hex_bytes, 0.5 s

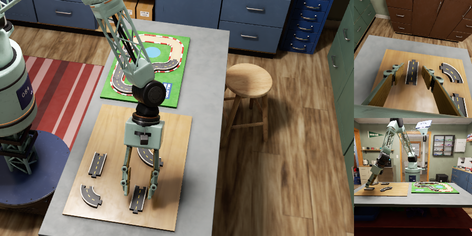R -65 1196 753, -7 84 -53, -99 0 14, 66. Camera 1262, 4 74 67, 100 -5 0

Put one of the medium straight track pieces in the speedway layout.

79D806892800800801A05
